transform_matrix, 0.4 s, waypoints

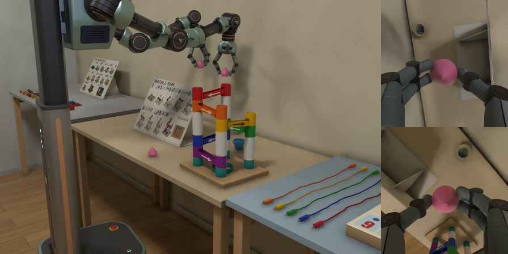R 664 -116 333, -2 13 -99, 84 -53 -9, 32, tips 0 -25 145, 12 25 147, -12 24 146. L 638 76 354, 0 -29 -96, -100 0 0, 32, tips 0 25 145, 12 -24 146, -12 -25 146. Base. Camera -356 -1672 566, 46 85 -26, 88 -47 -1
right matrix: 0.535 0.845 -0.022 0.664 0.839 -0.528 0.127 -0.116 0.096 -0.086 -0.992 0.333; gripper: 0.032; thumb: 0.000 -0.025 0.145; index: 0.012 0.025 0.147; middle: -0.012 0.024 0.146
left matrix: 0.003 -1.000 0.003 0.638 -0.957 -0.004 -0.291 0.076 0.291 -0.002 -0.957 0.354; gripper: 0.032; thumb: 0.000 0.025 0.145; index: 0.012 -0.024 0.146; middle: -0.012 -0.025 0.146
base: 0.000 0.000 0.000

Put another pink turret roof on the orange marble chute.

right matrix: 0.535 0.845 -0.021 0.664 0.840 -0.528 0.127 -0.114 0.096 -0.086 -0.992 0.333; gripper: 0.018; thumb: 0.000 -0.012 0.142; index: 0.012 0.014 0.144; middle: -0.012 0.016 0.144
left matrix: 0.003 -1.000 0.003 0.638 -0.957 -0.004 -0.290 0.079 0.290 -0.002 -0.957 0.354; gripper: 0.018; thumb: 0.000 0.014 0.142; index: 0.012 -0.013 0.143; middle: -0.012 -0.016 0.143
base: 0.001 -0.016 -0.048
